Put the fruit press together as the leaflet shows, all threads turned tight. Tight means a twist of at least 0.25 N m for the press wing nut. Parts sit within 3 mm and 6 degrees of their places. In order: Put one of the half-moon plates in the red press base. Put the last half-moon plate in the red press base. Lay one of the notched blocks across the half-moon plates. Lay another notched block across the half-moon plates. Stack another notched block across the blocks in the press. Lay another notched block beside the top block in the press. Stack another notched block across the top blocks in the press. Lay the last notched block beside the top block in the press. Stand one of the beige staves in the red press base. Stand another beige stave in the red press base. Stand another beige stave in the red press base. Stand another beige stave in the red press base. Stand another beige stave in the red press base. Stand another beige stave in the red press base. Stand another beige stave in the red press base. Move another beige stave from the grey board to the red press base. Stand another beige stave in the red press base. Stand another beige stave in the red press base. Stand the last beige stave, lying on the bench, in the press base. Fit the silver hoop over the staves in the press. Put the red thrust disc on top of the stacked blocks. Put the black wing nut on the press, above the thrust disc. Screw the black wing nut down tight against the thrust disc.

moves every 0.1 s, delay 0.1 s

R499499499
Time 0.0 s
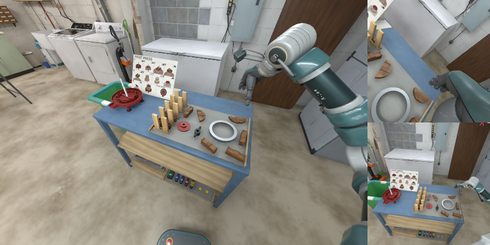C545 R562565359500600500516500599096t515488623i521606624m504606625r487607622l472604602e605556279 E508545

Rm500498500
Ri498500500m500481499r500489501l500498501
Ri496500500m500456485r500458494l502476507
Ri495500500m502445462r502437467l506446496
Rm502459456r503449447l507439468
Ri498500500m502482469r502477457l505461455
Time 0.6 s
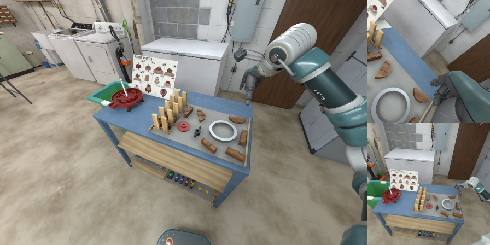C545 R562565359500600500516500599076t515488623i517605624m505553599r488550603l476562606e605556279 E508545

Rl501489465
Rm500499494r500500496l500500486
Rm500500495r500500498l501500497
Rr500500498l501500498 B501502499
Rr500500498 B504507498
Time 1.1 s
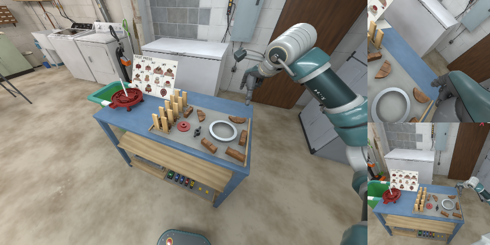C545 R562565359500600500516500599072t515488623i515605624m506543575r490539570l479538563e605556279 E508545

Rr500500498 B508514496
Rr500500498l500500498 B512522494
B516529491
B521536489
Rr500501499l500501499 B524541487
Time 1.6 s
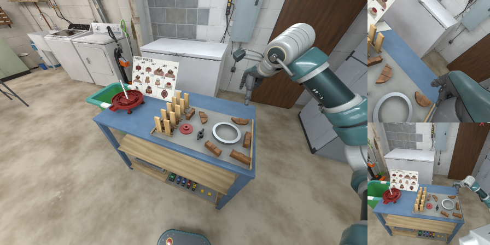C545 R561565360500600500516500599072t515488623i515605624m506543574r490539567l479538560e605556279 E508545

B527547486
B530552484
B533556483
B535559482
B536562481
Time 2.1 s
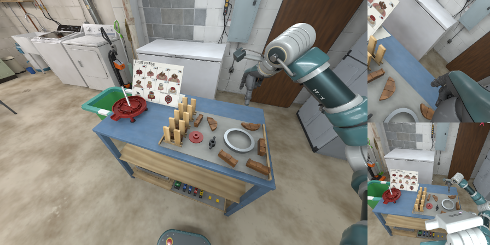C545 R562565360500600500516500599072t515488623i515605624m506543574r490540566l479539559e607556278 E508545

B537564480
B538565480
B538566480
B538565480
B537564480
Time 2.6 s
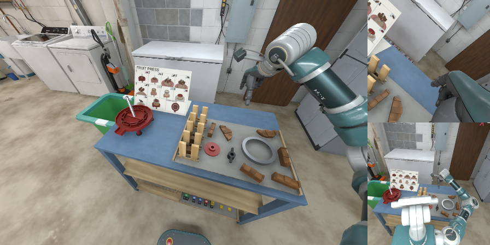C545 R562565359500600500516500599072t515488623i515605624m506543574r490540566l479539559e607556277 E508545

B536562481
B534559482
B532555483
B529550485
B526545486
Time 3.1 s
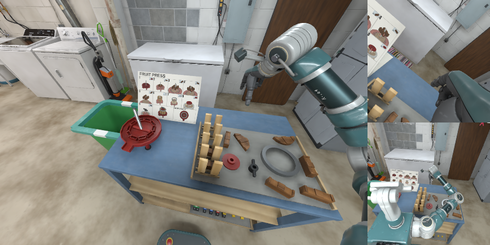C545 R562565359500600500516500599072t515488623i515605624m506543574r490540566l479539559e607556277 E508545

B523540488
B519534489
B516528491
B512520494
B507513496
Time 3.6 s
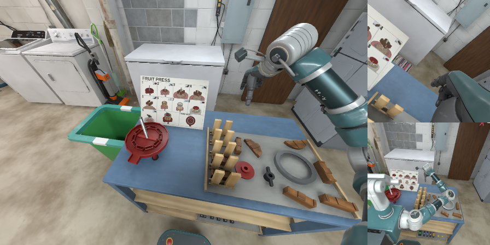C545 R562565359500600500516500599072t515488623i515605624m506543574r490540566l479539559e607556278 E508545

R499500499 B503506498
hold
hold
hold
hold
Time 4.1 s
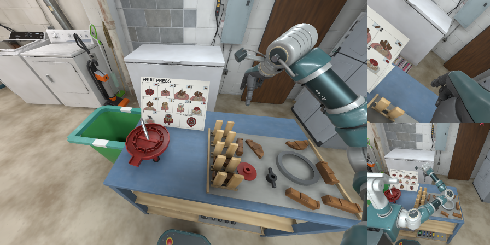C545 R562565359500600500516500599072t515488623i515605624m506543574r490540566l479539559e605556279 E508545

hold
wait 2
E499501
E483506
E455516
E424528
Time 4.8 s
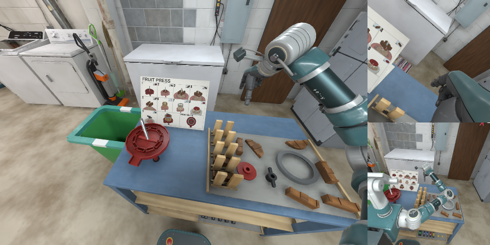C545 R560565360500600500515500599072t515488623i515605624m506543574r490540566l479539559e604555280 E508546

E406535
E409534
E435524
hold
hold
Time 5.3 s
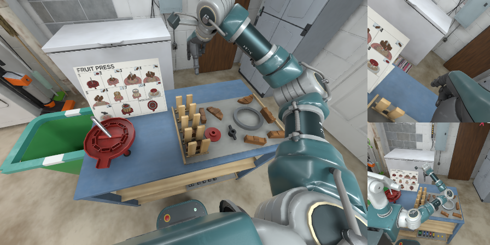C553 R505562377500600500474500597072t515488623i515605624m506543574r490540566l479539559e576553320 E484554

hold
hold
hold
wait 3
R497500498499501502500
R494502498498502505500
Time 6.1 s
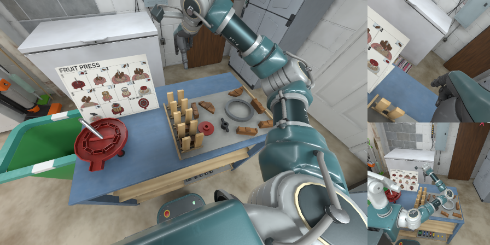C555 R497562377500600500470500595072t515488623i515605624m506543574r490540566l479539559e572553325 E482555

R491503498496503508500e502501499
R489503497495503510500e502500499
R486503497493505513500e504501498
R483504496491506516500e504503498
R481504496489508519500e504503498
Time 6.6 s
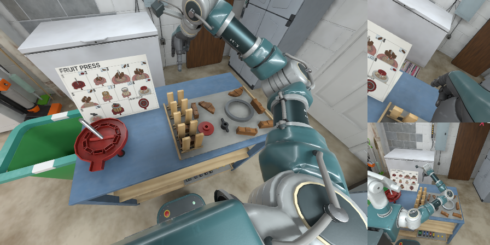C555 R491564376482598492476504597072t515488623i515605624m506543574r490540566l479539559e572554324 E482555

R480502496487510521500e506503497
R479500497484512524500e506502497
R478497498481514526500e507504496
R479495499478516529500e507505496
R480491501476517531500e509504495
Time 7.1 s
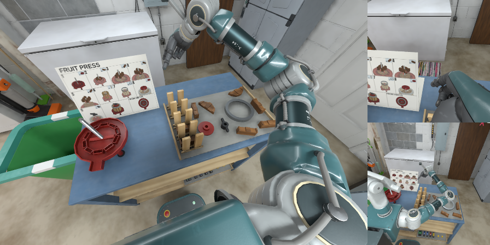C555 R480564375446581477488520597072t515488623i515605624m506543574r490540566l479539559e575554323 E482555

R482488505472519532500e507505496
R486484509469521533500e507504496
R490482514465523534500e508504495
R497481520462524536500e508505495
R503480527460525538500e508504495
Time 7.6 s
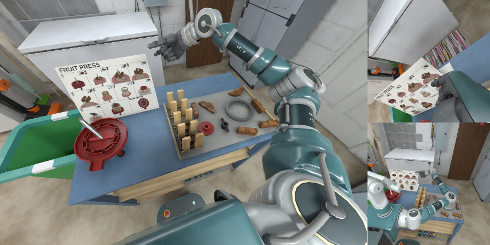C555 R471555379405523477496563578072t515488623i515605624m506543574r490540566l479539559e578556321 E482555

R512482534457526539500e509505494
R521484540455527540500e509504494
R530490545453527541500e508506494
R539496548453527543500e508506494
R548504549453527545500e508506494
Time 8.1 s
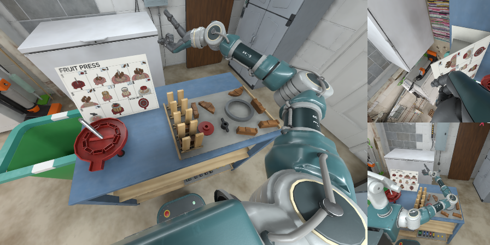C555 R481544403421453540456588518072t515488623i515606624m506543574r490540566l479539559e583558318 E482555

R557512549454528547500e509505493
R563520546456528549500
R569528541459529550500
R573535535461530551500
R575541528465531551500e508503493
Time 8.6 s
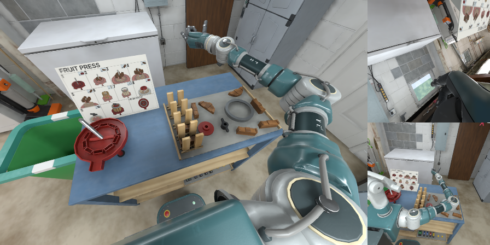C555 R516554429496472596404527504072t515488623i515606624m506543574r490540566l479539559e587560315 E482555

R576546520469532551500e507503494
R576548511473534551500e507503494
R575549503476536550500e506502495
R571548497480538549500e503500498
R563543493484540546500e499499501
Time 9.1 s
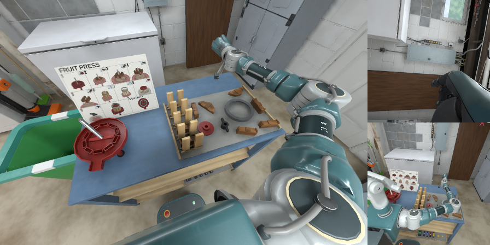C555 R557581436545543578432459561072t515488623i515606624m506543574r490540566l479539559e591560311 E482555

R552536490487539542500e496499503
R541530486489536537500e495498505
R534527483490534533500e495497505
R528524481491533530500e494497506
R522522479492532527500e494496506
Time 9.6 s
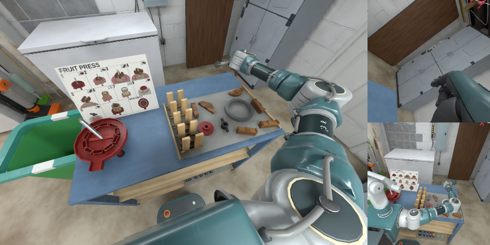C555 R582602428536586536517456588072t515488623i515606624m506543574r490540566l479539559e591559311 E482555

R516519479492529523500e494497505
R512517479493527520500e494498505
R509515479493525517500e494497505
R507512480494522514500e495499504
R505509482495518512500e497498503
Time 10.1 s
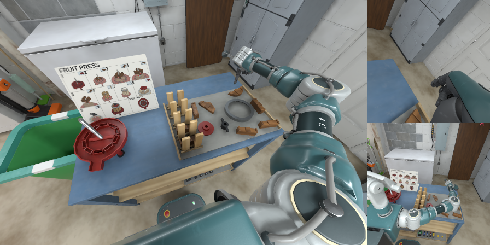C555 R588612418513598514566481572072t515488623i515606624m506543574r490540566l479539559e589557313 E482555

R503507485495515510500
R502505487496513508500
R500503490497510506500
R500502493498506503500
R499500496499503501500
